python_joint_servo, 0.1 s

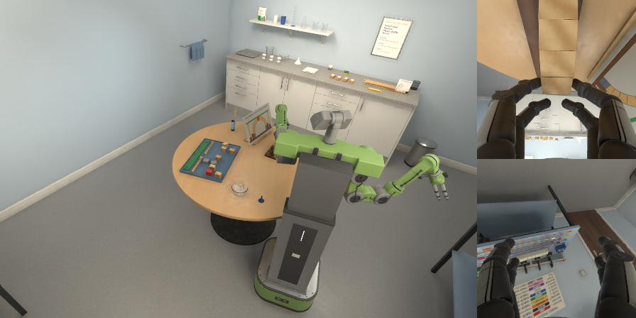R joints 70 8 66 78 128 138 67, 267 -712 343, 24 -66 -71, 94 -3 34, 126, tips 18 -74 147, 18 74 147, -18 74 147, -18 -74 147. L joints 14 60 24 22 40 -94 -85, 807 318 208, 48 -9 -87, 19 98 0, 42, tips 18 29 147, 18 -29 147, -18 -17 144, -18 17 144. Torso joints 609. Base. Camera -1178 128 1332, 76 22 -61, 31 -95 6
right.servo_j([1.229, 0.145, 1.154, 1.363, 2.239, 2.400, 1.170])
right.gripper.move(0.126)
right.move_thumb(0.018, -0.074, 0.147)
right.move_index(0.018, 0.074, 0.147)
right.move_middle(-0.018, 0.074, 0.147)
right.move_ring(-0.018, -0.074, 0.147)
left.servo_j([0.236, 1.052, 0.414, 0.381, 0.703, -1.642, -1.492])
left.gripper.move(0.042)
left.move_thumb(0.018, 0.029, 0.147)
left.move_index(0.018, -0.029, 0.147)
left.move_middle(-0.018, -0.017, 0.144)
left.move_ring(-0.018, 0.017, 0.144)
torso.move(0.609)
base.move(0.000, 0.000, 0.000)

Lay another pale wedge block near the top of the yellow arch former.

left.gripper.move(0.047)
left.move_thumb(0.018, 0.031, 0.147)
left.move_index(0.018, -0.032, 0.147)
left.move_middle(-0.018, -0.019, 0.144)
left.move_ring(-0.018, 0.019, 0.144)
